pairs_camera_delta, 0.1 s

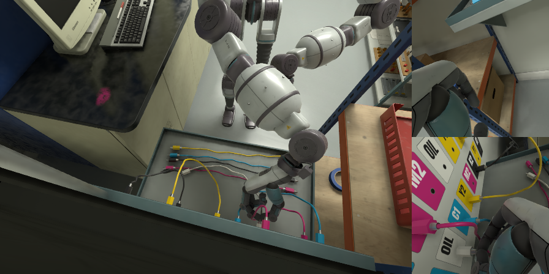R 158 239 585, 5 98 17, -88 -4 48, 0, tips 26 48 133, 28 65 135, 9 56 78. L 350 -88 959, 7 47 88, -34 -82 46, 17, tips 24 -32 133, 26 -84 135, 9 -54 93. Base. Camera 1539, -7 -46 -88

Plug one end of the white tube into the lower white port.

R: position x=-5 y=+13 z=-6 rotation rx=+0.3 ry=-0.2 rz=-0.4 thumb thumb_x=+3 thumb_y=+26 thumb_z=-17 index index_x=+6 index_y=-26 index_z=-19 middle middle_x=+0 middle_y=+0 middle_z=+0 | L: position x=+0 y=+3 z=+2 rotation rx=+0.3 ry=+0.0 rz=+0.0 thumb thumb_x=+0 thumb_y=+0 thumb_z=+0 index index_x=-1 index_y=-1 index_z=+0 middle middle_x=+0 middle_y=+0 middle_z=+0 | base forward=+0 left=+0 turn_left=+0.0
